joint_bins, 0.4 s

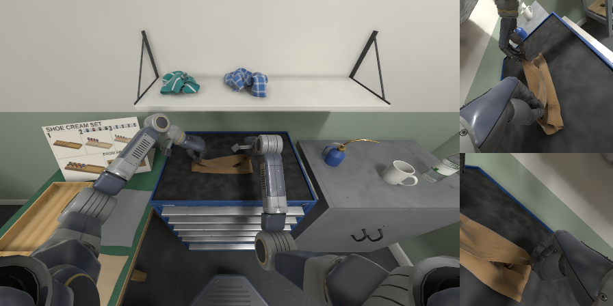R joints -29 36 24 86 -9 -75 -5, 611 -82 1026, 13 6 -99, 98 14 13, 0, tips 16 44 121, 20 58 125, 5 55 124, -12 53 122, -28 55 109. L joints 34 62 -59 67 80 -80 -60, 578 142 1031, 8 2 -100, -18 98 0, 0, tips 15 -39 125, 22 -50 125, 4 -49 125, -12 -47 122, -28 -49 109. Torso joints 687. Base. Head 0 46. Camera 115 1 1549, 70 0 -72, 0 -100 0

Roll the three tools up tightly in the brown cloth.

127 127 128 130 128 129 128 0 128 128 128 128 128 128 128 128 128 128 128 128 128 128 128 131 124 131 130 130 131 127 0 128 128 128 128 128 128 128 128 128 128 128 128 128 128 128 128 128 128 128 128 128
